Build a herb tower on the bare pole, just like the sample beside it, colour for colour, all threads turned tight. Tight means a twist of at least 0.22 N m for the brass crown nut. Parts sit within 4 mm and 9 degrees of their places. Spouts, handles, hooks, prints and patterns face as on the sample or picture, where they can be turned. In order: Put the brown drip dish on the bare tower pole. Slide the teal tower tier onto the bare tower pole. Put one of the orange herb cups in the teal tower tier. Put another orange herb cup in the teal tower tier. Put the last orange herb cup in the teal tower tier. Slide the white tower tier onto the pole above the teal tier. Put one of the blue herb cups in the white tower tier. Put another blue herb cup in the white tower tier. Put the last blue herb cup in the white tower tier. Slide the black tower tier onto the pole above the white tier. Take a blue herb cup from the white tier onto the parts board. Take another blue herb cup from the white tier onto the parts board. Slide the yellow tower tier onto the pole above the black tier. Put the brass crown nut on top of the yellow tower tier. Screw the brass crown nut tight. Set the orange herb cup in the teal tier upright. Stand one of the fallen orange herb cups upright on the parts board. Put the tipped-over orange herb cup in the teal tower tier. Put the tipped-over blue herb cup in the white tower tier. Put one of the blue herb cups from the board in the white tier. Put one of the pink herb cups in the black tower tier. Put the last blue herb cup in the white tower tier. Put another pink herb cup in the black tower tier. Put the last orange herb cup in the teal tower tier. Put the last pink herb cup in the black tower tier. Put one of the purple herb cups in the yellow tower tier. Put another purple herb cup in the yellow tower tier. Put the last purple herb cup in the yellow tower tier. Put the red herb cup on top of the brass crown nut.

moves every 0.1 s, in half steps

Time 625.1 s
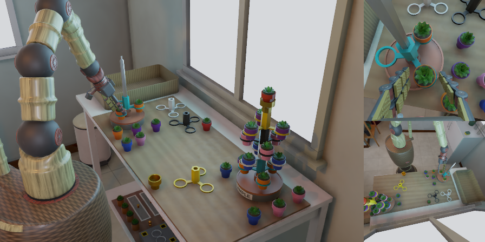C530 R419717660532590530567501425063e393576569

R499496494
hold
R502496495
hold
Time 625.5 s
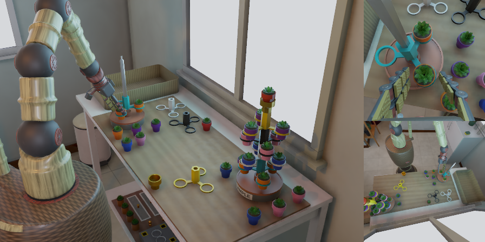C530 R419717659532590530567501425063e393576569

hold
R498486496
R499472494
R497450488500502500500
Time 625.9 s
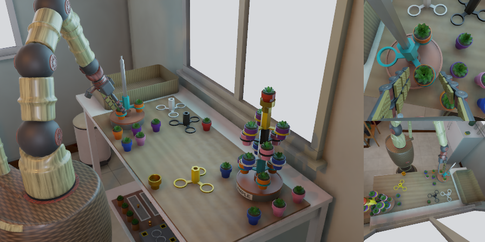C530 R419714659532590530567501425063e393575568

R496440478500504500500
R494444461500510500500
R494462443500516500504
R496478433499524498500
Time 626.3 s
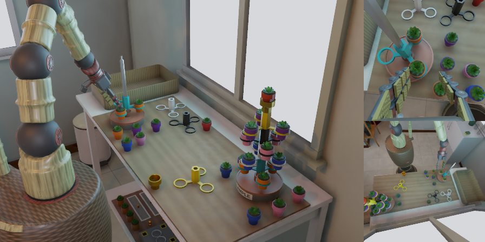C530 R417705650534590528560501420063e392568559

R500490431499528498500
R502514441497524499500
R503536456498516501500
R503556470
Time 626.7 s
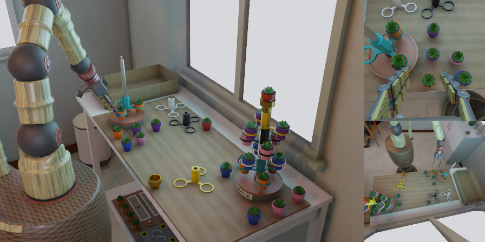C530 R418708640538590522549500413067e390567556

R500564478500504500500
R498554483
R498534487
R499512494
